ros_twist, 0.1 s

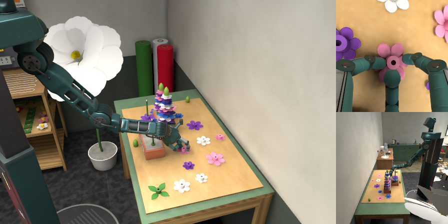R 548 -329 774, 41 -34 -85, -63 -78 1, 32, tips 0 -21 145, 26 15 153, 19 -11 99. Base. Camera -308 -1026 1731, 61 57 -55, 67 -74 -1

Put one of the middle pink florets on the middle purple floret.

twist: {linear: {x: 0.000, y: 0.000, z: 0.000}, angular: {x: 0.00, y: 0.00, z: 0.00}}
gripper: {position: 0.028}
thumb: {thumb_x: 0.000, thumb_y: 0.000, thumb_z: 0.000}
index: {index_x: 0.000, index_y: 0.000, index_z: 0.000}
middle: {middle_x: 0.000, middle_y: 0.000, middle_z: 0.000}
cmd_vel: {linear: {x: 0.000, y: 0.000}, angular: {z: 0.00}}
